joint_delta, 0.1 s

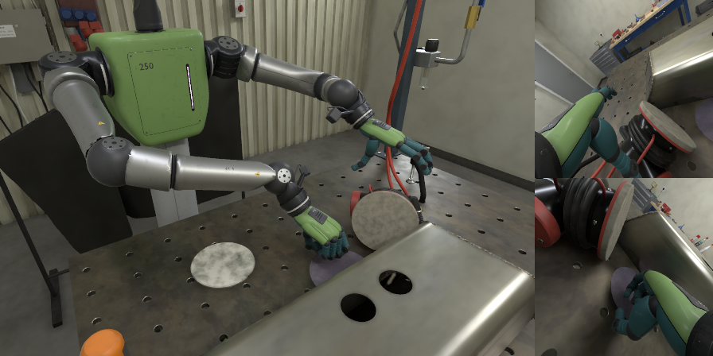R joints 72 3 -97 69 41 -51 61, 617 127 14, 5 3 -100, 91 40 6, 12, tips 20 26 109, 18 64 108, 6 43 73, -10 40 65, -21 39 59. L joints 59 54 -57 105 31 -78 64, 630 315 174, 20 5 -98, -92 -33 -21, 96, tips 15 37 106, 21 -130 107, 4 -130 108, -12 -131 105, -30 -124 84. Camera 1013 -330 544, -71 52 -47, 60 80 -2

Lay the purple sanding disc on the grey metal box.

R500508504514467503524488t496506496i500500500m500500501r500500501l500500500 L500499500498500500499500t501500500i500499500m500500500r500500500l500499499
